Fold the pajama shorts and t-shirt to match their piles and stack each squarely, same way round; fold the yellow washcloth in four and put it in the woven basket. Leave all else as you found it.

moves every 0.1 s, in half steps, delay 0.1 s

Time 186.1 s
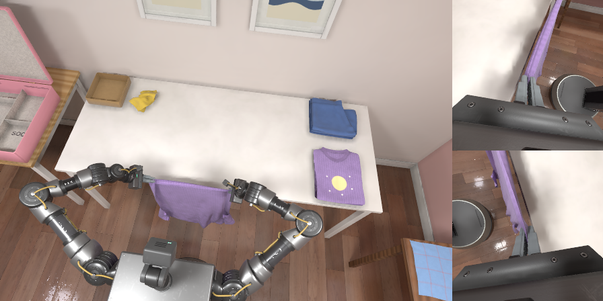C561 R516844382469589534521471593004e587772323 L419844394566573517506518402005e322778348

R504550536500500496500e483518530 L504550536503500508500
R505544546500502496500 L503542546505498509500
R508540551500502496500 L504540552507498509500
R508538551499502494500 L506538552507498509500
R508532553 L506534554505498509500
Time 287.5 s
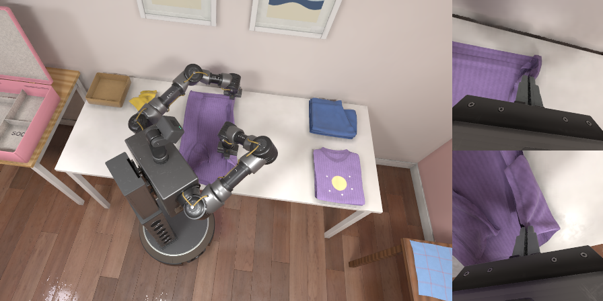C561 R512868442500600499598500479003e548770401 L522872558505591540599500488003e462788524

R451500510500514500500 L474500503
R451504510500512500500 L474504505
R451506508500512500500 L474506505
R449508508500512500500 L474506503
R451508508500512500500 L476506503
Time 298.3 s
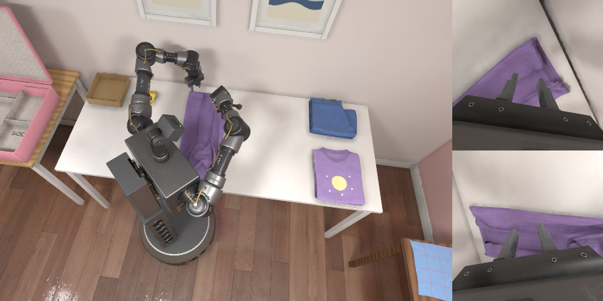C561 R508854507503597523515523404040e522777432 L462854558501599514581491557041e404771541

R512500480500504500500 L521498487500504500500 B503500514
R516500480500506500500 L525500487500506500500 B503500514
R518500478500506500500 L529500487500506500500 B504500516
R519498476500506500500e526490483 L529500487500506500500 B505500517
R519500476500506500500e528490481 L533500486500506498500 B505500517
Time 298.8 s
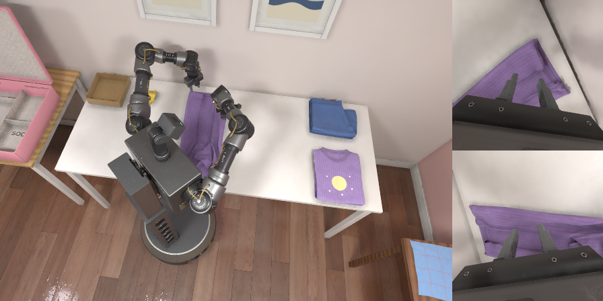C561 R507854507503597524516523404040e527776434 L461854558501599514581491558041e402771540

R523500473500508500500e530492480 L534500484500508498500 B504500518
R523500469500508500500 L538498481500508500500 B504500520
R522498467500508500500 L538498481500508500500 B505500521
R525498469500508500500 L538500481500508500500 B506500521
R526500469498510500500 L542502483500510500500 B506500522
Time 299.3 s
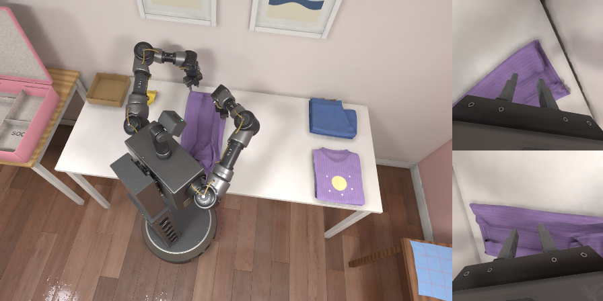C561 R506854508503597524517523404040e533774438 L460854558501599514580491559041e401770539

R528500466500510500500 L546500482500510500500e541490493 B505500522
R530500464500510500500 L546498480500510500500e541490493 B505500523
R530500462500510500500 L546498476500510500500e541492493 B506500524
R530500462500510500500 L548500478500510500500 B506500525
R530500464498510500500 L550502480500510500500 B506500524
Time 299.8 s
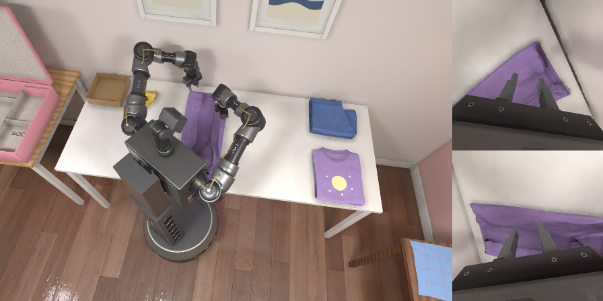C561 R506854508503597524517523404040e540774444 L459854558501599514580491559041e401768538

R534500462498510500500 L552500480500510500500 B506500525
R534500460500510500500 L552498478500510500500 B507500525
R534500460500510500500 L552498478500510500500 B507500526
R534500460500510500500 L552500478500512498500 B506500526
R534500462500512500500 L554500478500512498500 B506500525
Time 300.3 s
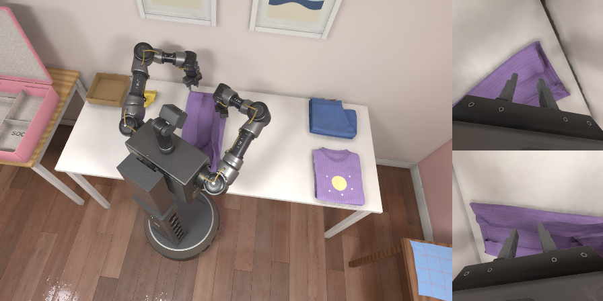C561 R506854508503597524517523404040e547773451 L459854558500599514580492559041e402768536

R534498460500512500500 L553500476500512500500 B506500526
R534498460498512500500 L554498478500510500500 B506500525
R535500460498510500500e533492472 L554500478500510500500e547494488 B506500525
R534500460500510500500e533490472 L554500478500512500500 B507500525
R532500460500510500500 L552500478500512500500 B506500525
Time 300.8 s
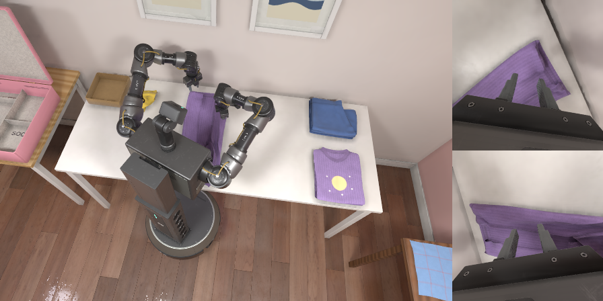C561 R507854508503597524517523404040e553773458 L460854558501599513580491559041e402768534

R532500462500512500500 L552500478500510500500 B506500525
R534500462498512500500 L552500478500510500500 B506500524
R534500462498510500500 L552498480500510500500 B506500523
R534500462500510500500 L552500480500512498500 B506500523
R532500462500510500500 L550500480502510498500 B505500523
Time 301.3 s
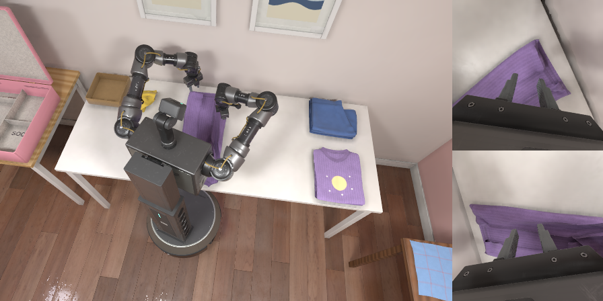C561 R507854507503597524516523404040e558772465 L460854557500599513581492559041e404767532

R528500464500510500500 L548500480502510500500 B505500522
R528500464500510500500 L546498480500510500500 B505500521
R530500466500510500500 L546500480500510500500 B505500520
R530500468498510500500 L546500482500508500500 B505500519
R527500471498508498500 L542500483500508500500 B505500518
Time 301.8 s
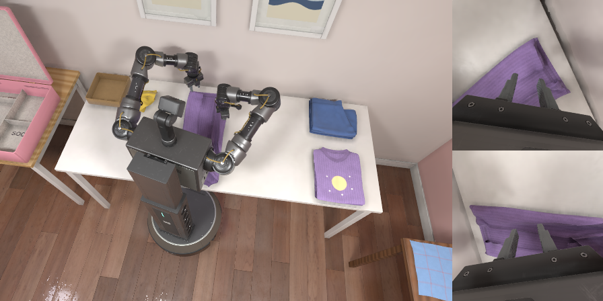C561 R508854507503597524515524404040e562771473 L462854557501599514581491558041e405768529

R525498471500508498500 L541498485500508500500 B504500517
R523500471500508500500 L537500486500508500500 B504500516
R523500473500508500500 L537500486500508500500e531496488 B504500516
R521500475500506500500 L535500486500508500500 B504500514
R519500478500506500500 L533500488500506500500 B503500513
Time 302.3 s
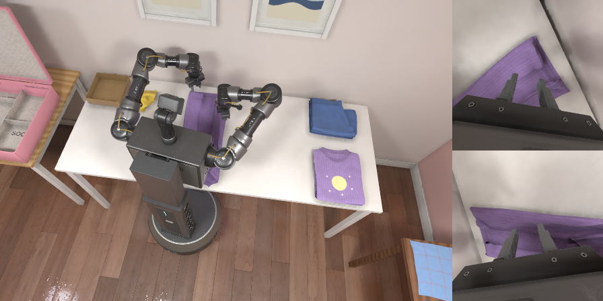C561 R509854506503597524514523404040e563771477 L463854557501599514582491557041e407768528

R519500478500506500500 L531498488500506498500 B503500512
R518500480498506500500 L527500489500506498500 B502500511
R516500484498506500500e511492487 L523500489500506500500 B502500509
R514498484 L523500491500504500500 B502500508
R512498486500504500500 L521498493500504500500 B502500507
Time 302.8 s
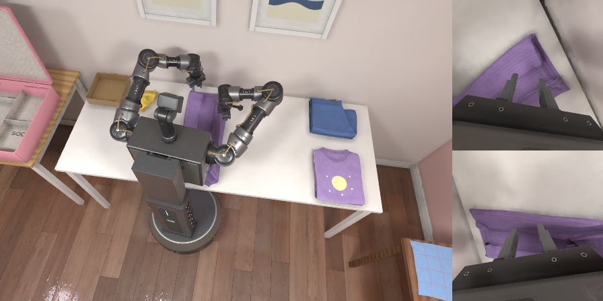C561 R510854505503597523513523404040e565770480 L465854557501599514582491556041e408768526

R511500489 L517500494500504500500 B501500505
R509500491500504500500 L513500494 B501500504
R507500491 L511500495500502500500
R505500493 L510500497500502500500
R505500495500502500500 L508500499
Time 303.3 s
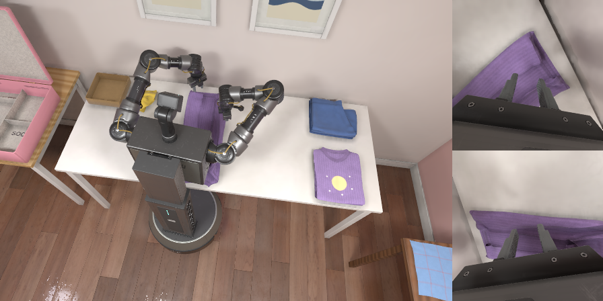C561 R511854505503597524512523403040e566769481 L467854556501599514583491556041e410769525

hold
R504500498 L504500500
hold
R500500500
hold
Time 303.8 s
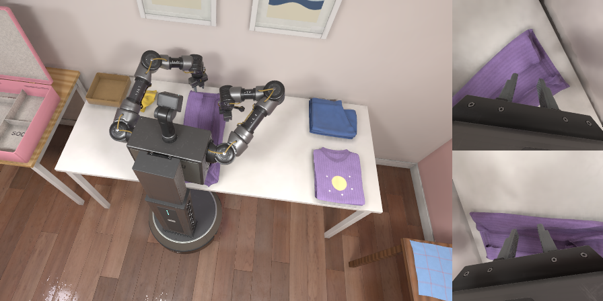C561 R512854504503597524512523403040e567770480 L468854556501599513583491555041e412769525

hold
R498504514498502500500e494496503 L496504504500494500500
R498510534496504500500e489490505 L495510509498486500500
R495516557494506501500e479484511 L490516517496478498500
R495520573494506503500e476494517 L488520522496474498500
R494522583492508503500e473510527 L487524524496470498500
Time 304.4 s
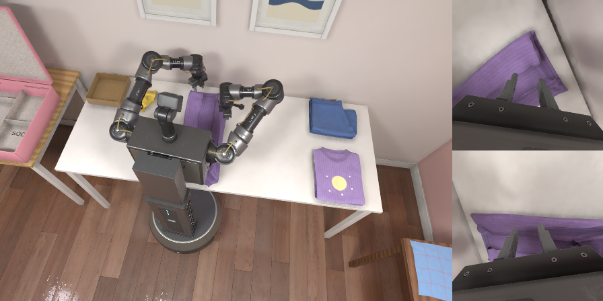C561 R512856510504598521509521403040e564768481 L467856558500599512578492562041e412771525

R494522583492508503500 L488522522496468498500
R496522581492508503500 L488522522496468498500
R494522583492508503500 L486522522496468498500
R492522584492508501500 L487522524496468498500
R492524584494508501500 L487522524496470498500
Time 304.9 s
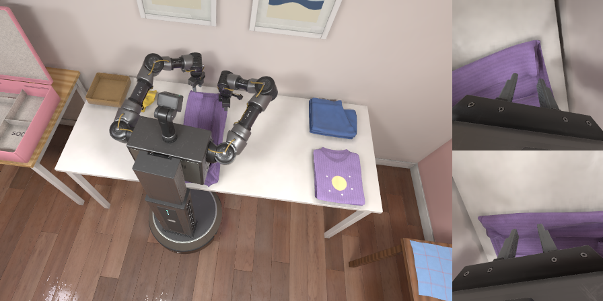C561 R511861530502599513502513401040e556773489 L464862563499600508559494581041e413777528

R494524581494508503500 L487522524496470498500
R494524583492508503500 L486524522496468498500
R494522583492508503500 L488522522496468498500
R492522584492508501500e420526536 L488522522496470498500
R492524582492508501500e404532538 L487522524496470496500
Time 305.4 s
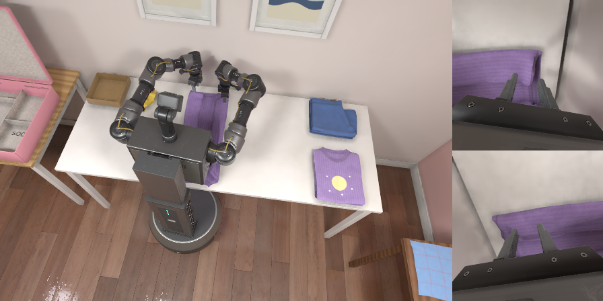C561 R509868553501600505494505400040e538781501 L461868570499600504532497595041e415786529

R491522580494508501500 L488522522496470496500
R494520567494506501500 L490518519496474498500
R494512549496504500500 L493514513496482500500
R497506527 L497506506498490500500
hold
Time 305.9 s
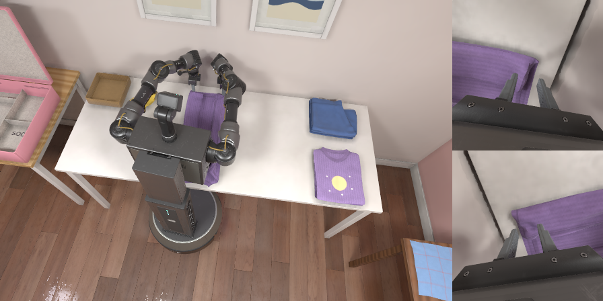C561 R508872569500600499489499401040e517790507 L458872574500600500513500599041e418791529

R500500502
hold
hold
hold
R500506498500500502497 L500508498500500500497
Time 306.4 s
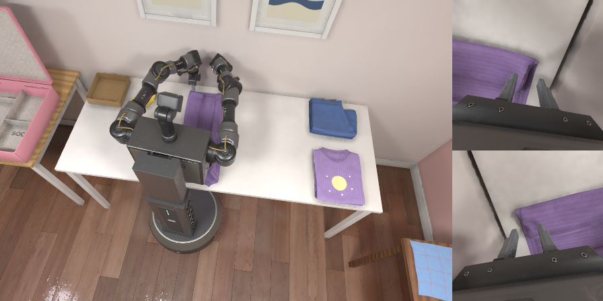C561 R507873570500600500489500401040e514792508 L458872575500600500511500599041e418791529

R500516498500500502497 L500516498
R502528498 L500530496
R502538498 L500536498
R502542498 L498542496
R502540498 L500540496502500500500
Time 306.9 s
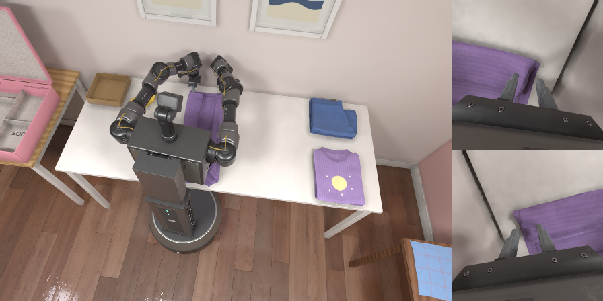C561 R508877570500600500489500401037e515795508 L458877574500600500511500599038e418795530

R504532498502502500500 L500532496
R502522498 L500524496
R502512498 L500514498
R498506498
hold
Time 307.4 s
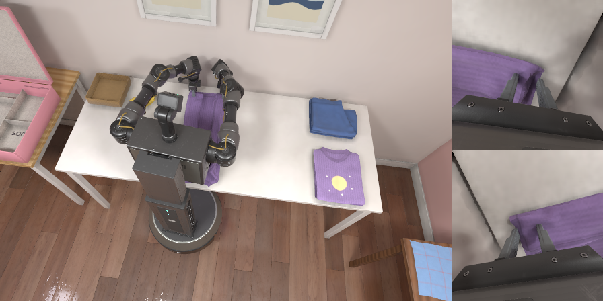C561 R508885569500600500488500401037e517799508 L458885573500600500511500599038e416799531

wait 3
R500500500
R500502500 L500502500
R502506500500498500500 L500504498
R502508500 L500508498
R502510500 L500510500
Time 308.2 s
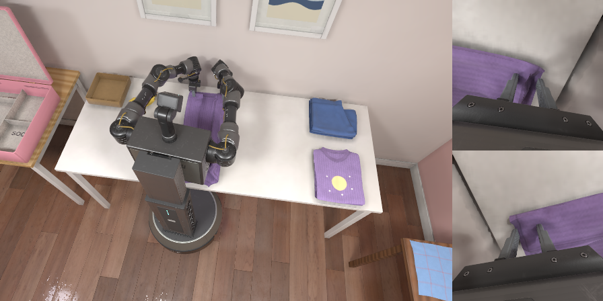C561 R508885569500600500489500401037e517799508 L458885573500600500511500599038e416799531

R500510500 L500510500
R500500500 L500498500
L500498500
hold
hold
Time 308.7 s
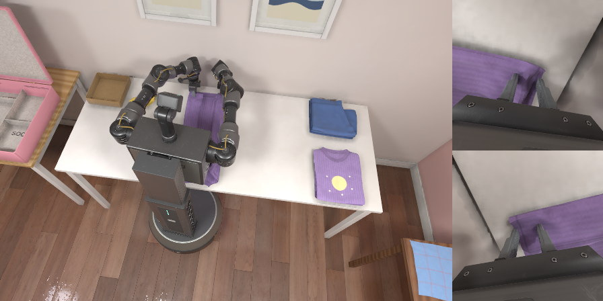C561 R508886569500600500489500401037e517800509 L458886573500600500511500599038e416800531

R500500500
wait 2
R500502500 L500502500
R500504500 L500504500
hold
L500504500
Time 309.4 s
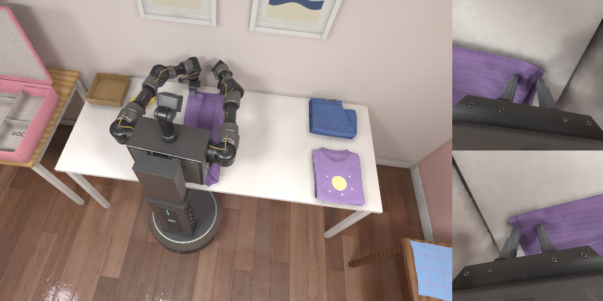C561 R508886569500600500489500401037e517800509 L458886573500600500511500599038e416800531

L500504500
R500504500
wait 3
R500504500500500498490 L500504500500500500463
R500504500500500498490
R500504500500500500490
R500506502500500500490 L500504502
R500506504500500500490
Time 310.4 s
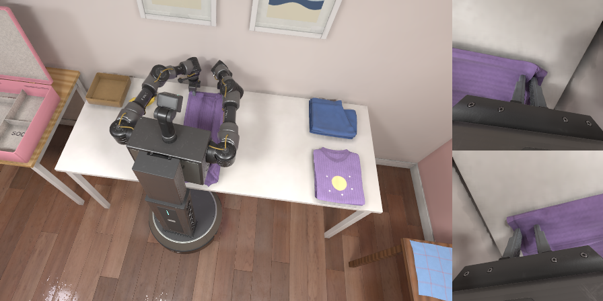C561 R508886569500600500489500401027e517800509 L458886573500600500511500599005e416800531

R500504502500500500490 L500506502
L500506502
R502506502
R500506504500500500490
R500506504500500500491
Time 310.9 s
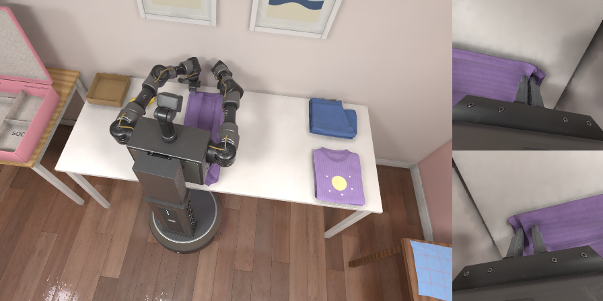C561 R508886569500600500489500401018e516800509 L458886573500600500511500599004e416800531

R500506502500500500491
R500506502500500500492
R500506502500500500495
hold
R500506500500500500495
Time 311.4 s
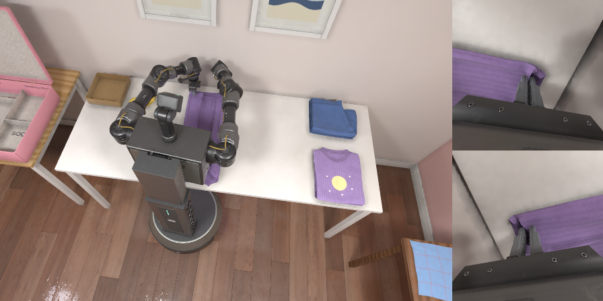C561 R508886569501600500489500401009e516800509 L458886573500600500511500599004e416800531

hold
hold
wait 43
R502500500 L500502500
R502494498 L500496500
R500486496498500502500 L502486498498500500500
